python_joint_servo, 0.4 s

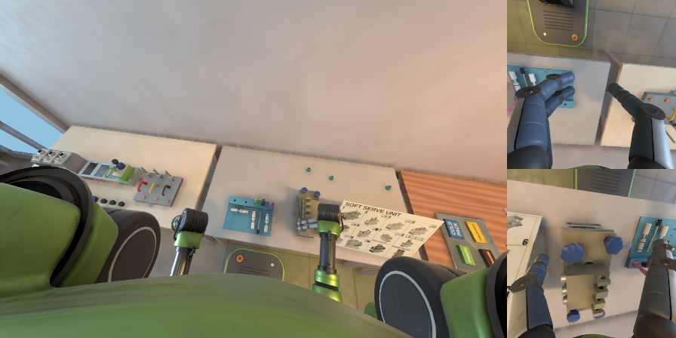R joints 4 -21 114 -26 -86 -104, 324 -258 157, -4 22 -97, -18 96 23, 126, tips 0 -74 145, 12 90 139, -12 88 140. L joints 3 -43 137 -40 -91 -95, 197 296 238, 0 0 -100, 0 100 0, 48, tips 0 33 145, 12 -32 146, -12 -32 147. Torso joints 838. Base. Camera 96 10 1022, 50 8 -86, 16 -99 0
right.servo_j([0.077, -0.375, 1.993, -0.453, -1.498, -1.824])
right.gripper.move(0.126)
right.move_thumb(0.000, -0.074, 0.145)
right.move_index(0.012, 0.090, 0.139)
right.move_middle(-0.012, 0.088, 0.140)
left.servo_j([0.046, -0.747, 2.392, -0.694, -1.597, -1.651])
left.gripper.move(0.048)
left.move_thumb(0.000, 0.033, 0.145)
left.move_index(0.012, -0.032, 0.146)
left.move_middle(-0.012, -0.032, 0.147)
torso.move(0.838)
base.move(0.000, 0.000, 0.000)

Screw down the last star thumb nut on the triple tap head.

right.servo_j([0.137, -0.366, 2.013, -0.333, -1.533, -1.895])
right.move_index(0.012, 0.074, 0.146)
right.move_middle(-0.012, 0.074, 0.147)
left.servo_j([0.038, -0.748, 2.393, -0.695, -1.602, -1.646])
base.move(0.000, 0.000, -0.001)
